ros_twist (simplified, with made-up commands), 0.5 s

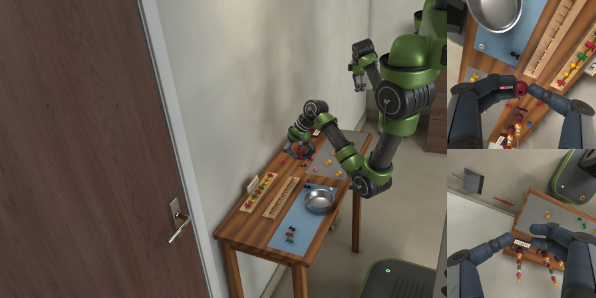R 422 -489 1028, 0 0 -100, -51 86 0, 24, tips 0 -21 129, 12 20 130, -12 20 131. L 497 33 937, -1 0 -100, 92 39 -1, 16, tips 0 18 129, 12 -16 130, -12 -15 130. Base. Camera -116 1335 1880, 52 -68 -51, -83 -53 -15

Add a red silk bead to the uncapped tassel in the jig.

right_twist: {linear: {x: 0.000, y: -0.001, z: 0.000}, angular: {x: 0.00, y: 0.00, z: 0.00}}
right_gripper: {position: 0.024}
right_thumb: {thumb_x: 0.000, thumb_y: 0.000, thumb_z: 0.000}
right_index: {index_x: 0.000, index_y: 0.000, index_z: 0.000}
right_middle: {middle_x: 0.000, middle_y: 0.000, middle_z: 0.000}
left_twist: {linear: {x: 0.093, y: -0.208, z: 0.060}, angular: {x: 0.00, y: 0.00, z: 0.00}}
left_gripper: {position: 0.013}
left_thumb: {thumb_x: 0.000, thumb_y: 0.000, thumb_z: 0.000}
left_index: {index_x: 0.000, index_y: 0.000, index_z: 0.000}
left_middle: {middle_x: 0.000, middle_y: 0.000, middle_z: 0.000}
cmd_vel: {linear: {x: 0.000, y: 0.000}, angular: {z: 0.000}}
